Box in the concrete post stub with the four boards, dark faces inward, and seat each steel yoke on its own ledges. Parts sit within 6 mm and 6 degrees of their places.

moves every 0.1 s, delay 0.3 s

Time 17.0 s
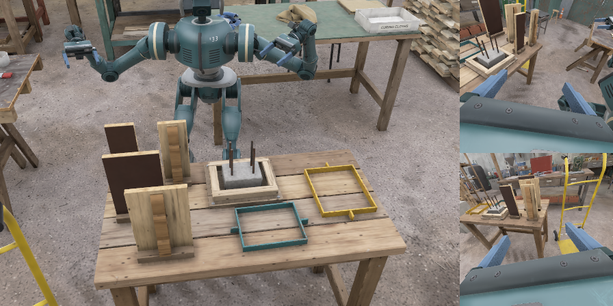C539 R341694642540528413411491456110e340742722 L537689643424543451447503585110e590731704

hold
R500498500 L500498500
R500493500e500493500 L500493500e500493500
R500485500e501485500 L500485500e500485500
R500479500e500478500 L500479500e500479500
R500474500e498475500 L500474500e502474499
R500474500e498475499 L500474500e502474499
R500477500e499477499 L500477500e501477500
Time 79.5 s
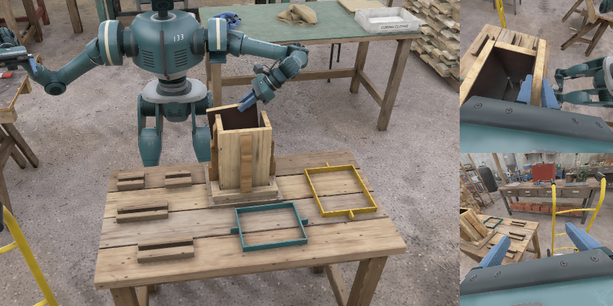C539 R318662554550528418416491446110e308710634 L503689552423563490487500599018e563677628

L504502501
L503503501499500503500
L503502501499500503500
L504502500499500503500
L505501500500500503500
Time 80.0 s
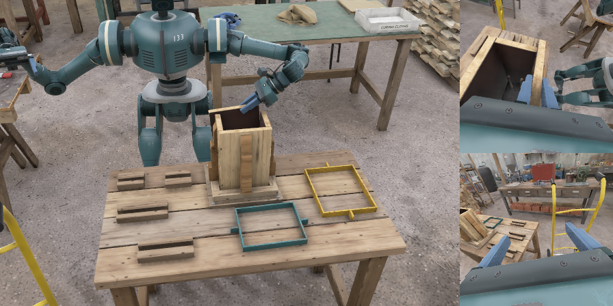C539 R318662554550528418416491446110e308710634 L505691552420560490488500599018e563677629

L505501500
L505501500499500502500
L505501500499500502500
L505501500499499502500
L505501500499499502500
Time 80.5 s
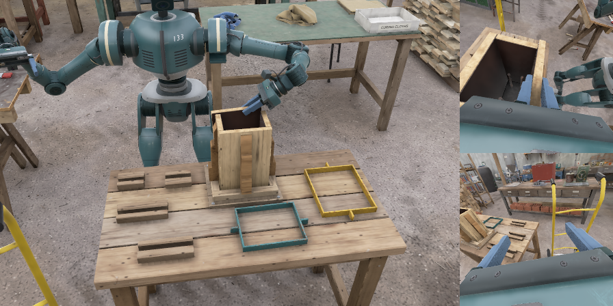C539 R318662554550528418416491446110e308710634 L507693552418557490488500599018e564677631

L506501500
L506501500499500502500
L505503500
L503504500
L502505500500499499500
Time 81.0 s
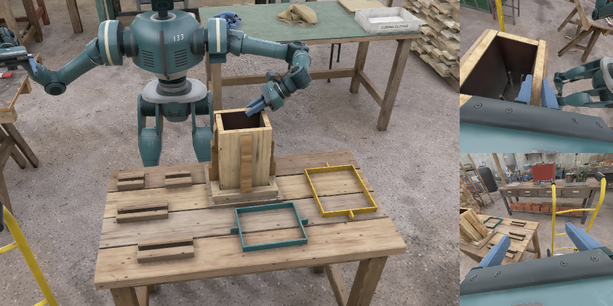C539 R318662554550528418416491446110e308710634 L510694553416554490488500599018e564677632

L501505500
L501499500500500500500
hold
hold
hold
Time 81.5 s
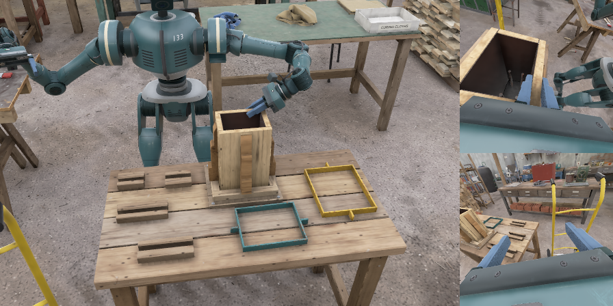C539 R318662554550528418416491446110e308710634 L511695553416553490489500599018e564677633

L500499500
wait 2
L500500500500499499522
hold
L500501500500500499500
L500501500
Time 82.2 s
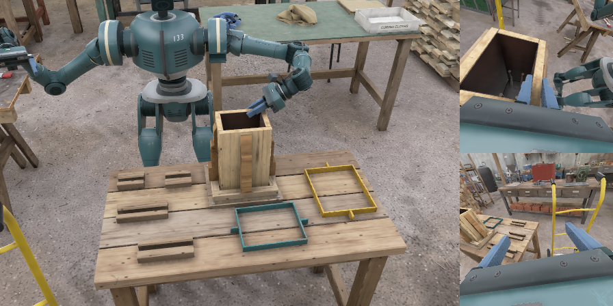C539 R318662554550528418416491446110e308710634 L511695553415553490489500599018e564677633

hold
hold
L501499500
L506494501
L511487502
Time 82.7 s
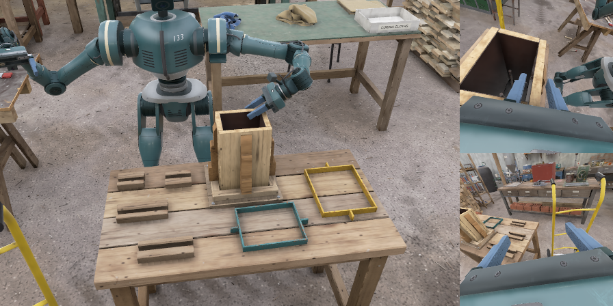C539 R318662554550528418416491446110e308710634 L511695553416554490488500599040e564677633

L516480502
L514476502500501500500
L500473503500503500500
L484471503500505500500
L470472503501505499500
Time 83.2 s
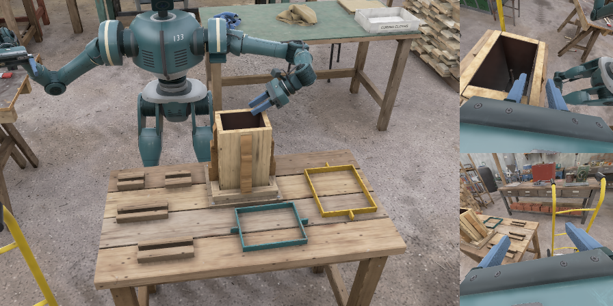C539 R318662554550528418416491446110e308710634 L515690553416554490488500599040e564676633

L465475502501504499500
L470478502501501498500
L480482502500497497500
L485485502
L487489501
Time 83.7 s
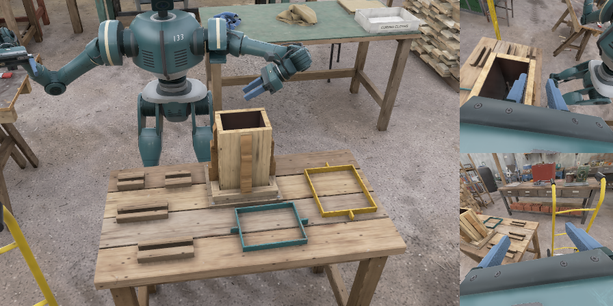C539 R318662554549528418416491446110e308710634 L506676555417555496495500600040e562677625

L491494500500500500500
hold
hold
hold
hold
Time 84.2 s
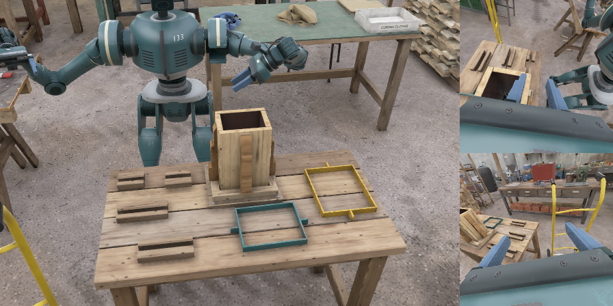C539 R318662554550528418416491446110e308710634 L499670555419558494493500600040e561676621

B499502499
B498503498
B497505497
B497507496
B496509495
B495510493
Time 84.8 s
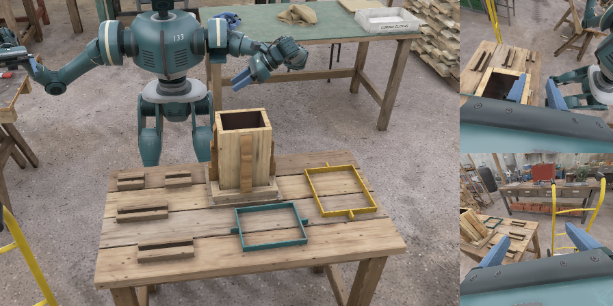C539 R319662555549528418416491447110e309710634 L499670555419558494493500600040e562676621

B494512492
B494514492
B493516491
B492517490
B491518488
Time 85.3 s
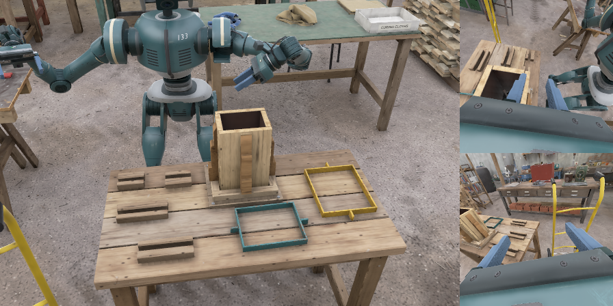C539 R321662560548528417415491448110e313710639 L501670557419558496495500600040e566676621

B491520488
B490522487
B489523486
B488524485
B488526484
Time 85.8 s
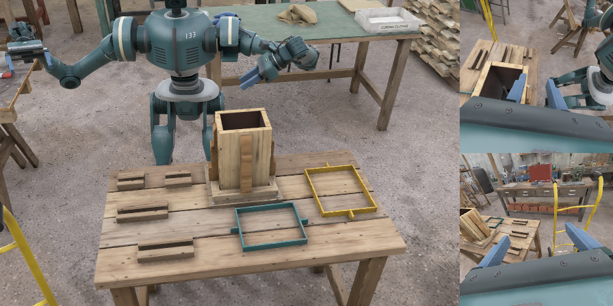C539 R326662567545528415413491451110e321710648 L505670558418558499498500600040e573676621

B487527483
B487529482
B486530482
B485531482
B485532481
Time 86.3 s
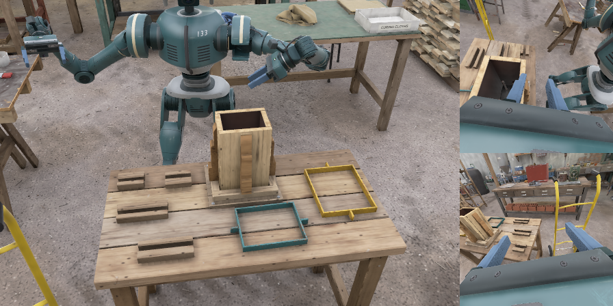C539 R334662579540528413411491456110e334710661 L513670561419558503503500600040e584676619

B485533479
B484535478
B483536478
B483537478
B483537478
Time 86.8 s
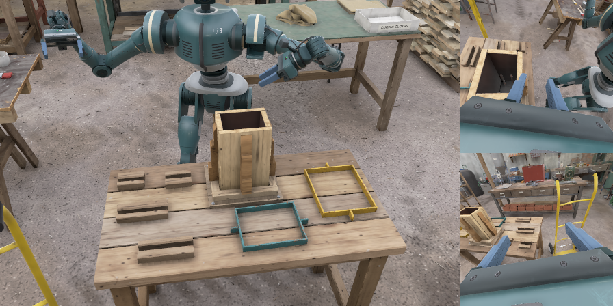C539 R346662596533528410408491463110e351710676 L523670563419558509511500599040e597676617

B482538477
B482539476
B482540475
B481541475
B481542475
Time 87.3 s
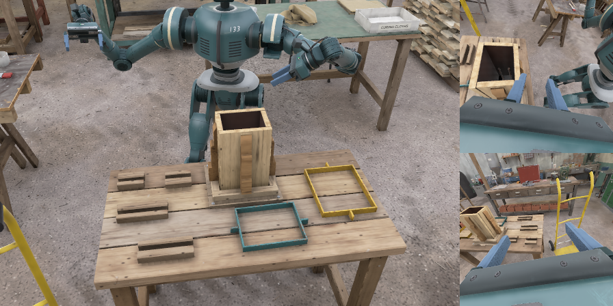C539 R359662610527528408405491470110e372710691 L533670565420558515518500598040e613676613

B481542475
B481542474
B480542474
B480543474
B480543474
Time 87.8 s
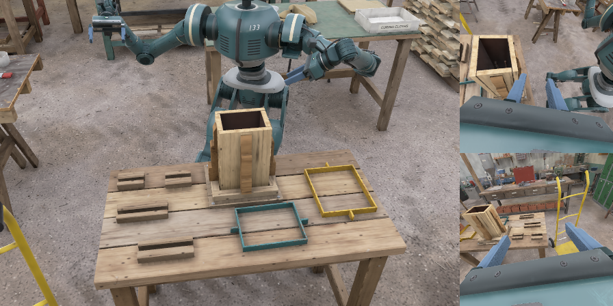C539 R376662627518528406403491478110e397710707 L546670567422558522527500596040e629676606

B480543474
B480543474
B480544474
B480544473
B480543473
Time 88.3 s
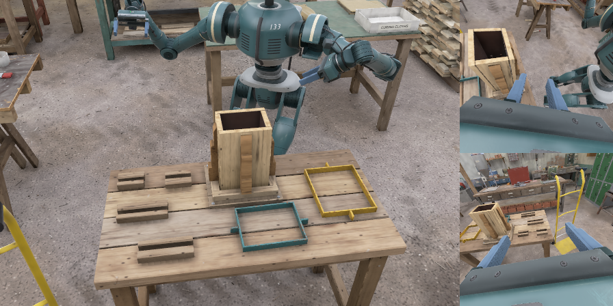C539 R398662645508528404401491489110e424710721 L560670567424558530537500593040e646676599

B480543474
B480543474
B481543475
B481542475
B481542475
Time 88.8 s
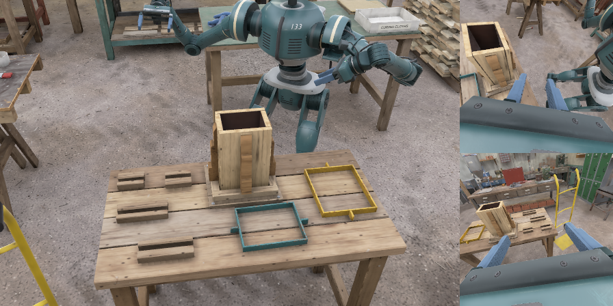C539 R419662659499528404400491498110e453710732 L573670566428558537546500589040e662676589

B481541475
B481541475
B482540475
B482539476
B482538477
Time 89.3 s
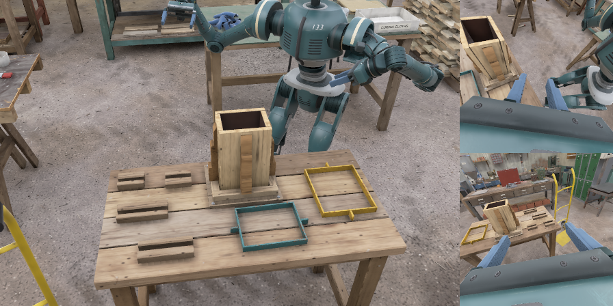C539 R442662670490528404401491507110e481710740 L587670563431558544554500584040e677676578

B483537477
B483536478
B483536478
B484535479
B485534479
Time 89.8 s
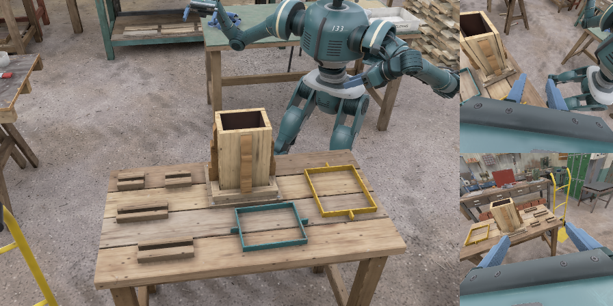C539 R461662678483528406402491515110e509710745 L597670560435558549560500580040e689676567

B485533480
B485532481
B486530482
B486528483
B487527483
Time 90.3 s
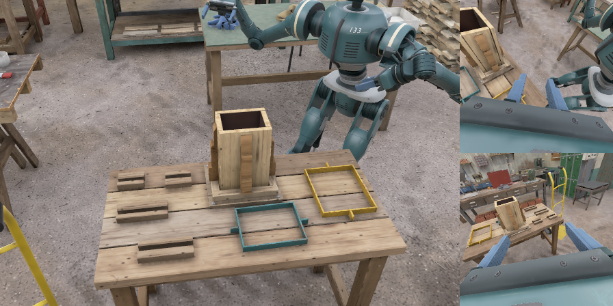C539 R481662684476528407403491523110e533710747 L607670556439558554566500575040e699676556

B488526484
B489525485
B489523486
B490522487
B490520488
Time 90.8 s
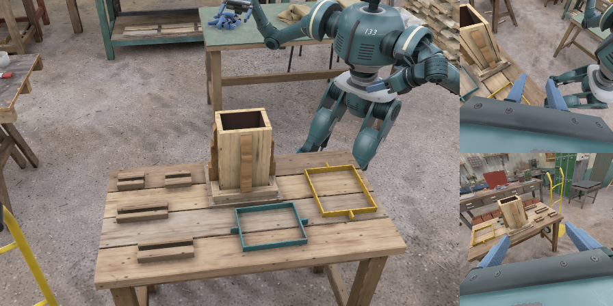C539 R498662689470528409405491529110e554710748 L615670553443558558571500571040e707676547

B491518489
B492517489
B493516490
B493514491
B494512493
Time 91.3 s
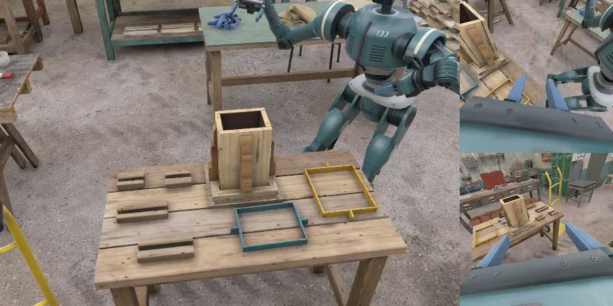C539 R511662691465528411406491534110e569710748 L622670549445558561574500567040e713676539

B495510494
B496509495
B497507496
B497505497
B498503498
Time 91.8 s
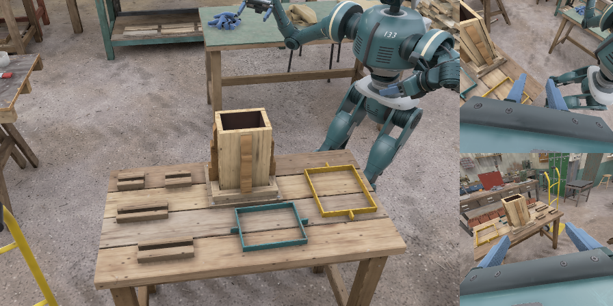C539 R520662692462528412407491537110e578710747 L626670547447558562576500564040e716676535

hold
hold
hold
hold
R501501499500500500460
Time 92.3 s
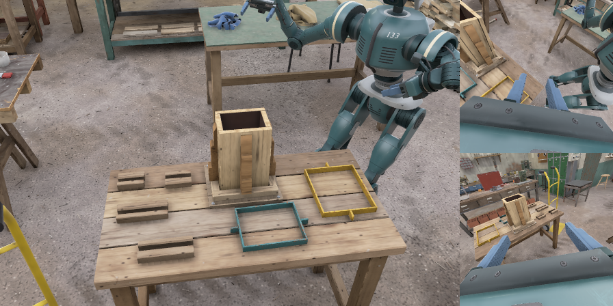C539 R522662693461528412408491538110e582710747 L627670546448558563577500564040e717676533

R503504494500499500460
R507510487501498499460
R513517476501496498460
R517522467501494498460
R521526459502492497462
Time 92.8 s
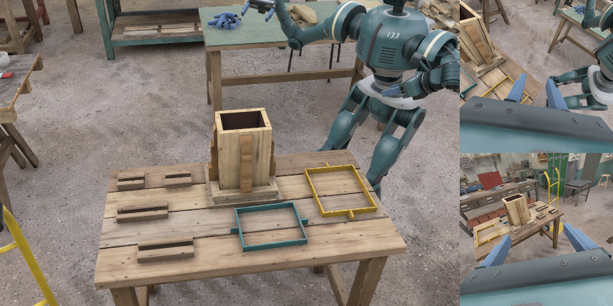C539 R523662692462528412408491537098e582710747 L627670546448558563577500564040e717676533

R523528456503490496500
R524528454503489496500
R524528454502489496500
R525527455503488496500
R525527455504488496500
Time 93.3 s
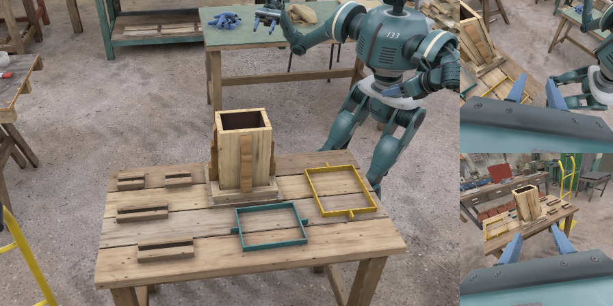C539 R531672677471532410404494528058e585716744 L627670546448558563577500564040e717676533

R524527455504488496500e491500492
R524527456505488496500e488500489
R525527457506488497500e486499487
R525528457506489497500e484499484
R524530458506490498500e484501480
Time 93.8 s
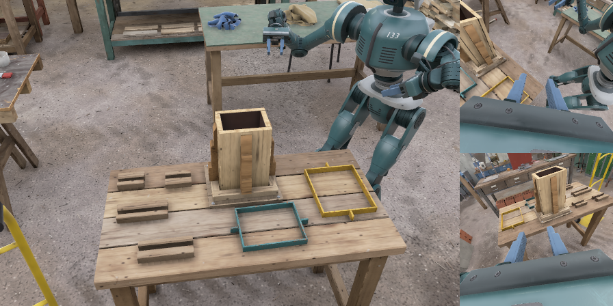C539 R545687650496539408400500505042e584718741 L627670546448558563577500564040e717676533

R524530459507491499500e484504475
R525531459507492500500e487507471
R524532460507493500500e490510468
R524532460506494501500e495512467
R524532461505496501500e500514467
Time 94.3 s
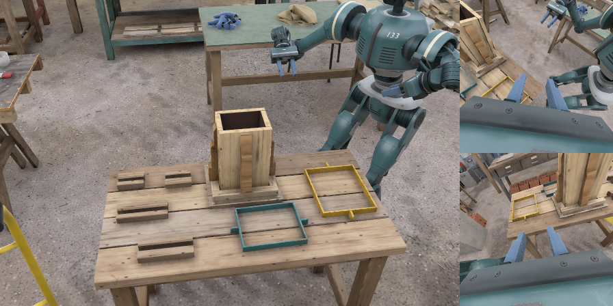C539 R559702628515549414401505485042e576719731 L627670546448558563577500564040e717676533

R524533461503498502500e506516469
R524534461502500502500e511518470
R524535462500503502500e517520473
R523534463499505502500e522521476
R523536463498505501500
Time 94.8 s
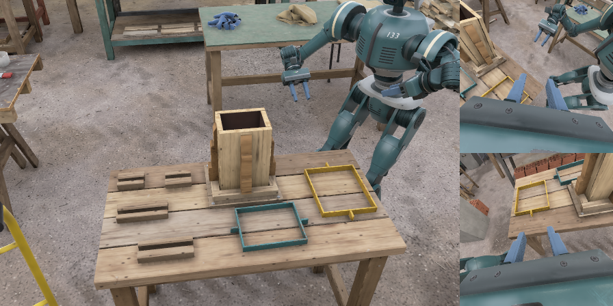C539 R573719607522557421403505476042e575725714 L627670546448558563577500564040e717676533

R521536462497505501500
R519538463496506501500
R517538463497505502500
R514538465498503501500
R509534469
